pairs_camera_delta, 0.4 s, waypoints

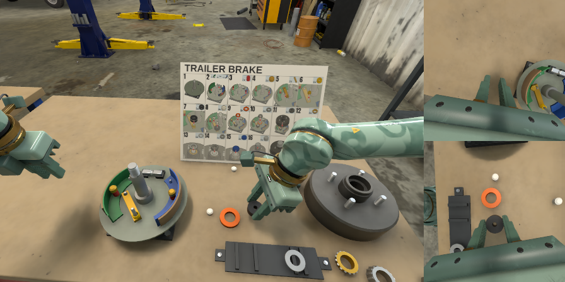R 103 157 471, -33 73 60, -13 -66 74, 35. L -353 69 435, -1 58 82, 100 -1 2, 20. Base. Head -12 42. Camera 1298, 0 -74 -67

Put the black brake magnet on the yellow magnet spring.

R: position x=-92 y=-33 z=-44 rotation rx=+0.5 ry=+15.7 rz=+13.9 grip=-6 | L: position x=+0 y=+0 z=+0 | base forward=+0 left=+0 turn_left=+0.0 | head pan=+0.1 tilt=+0.0
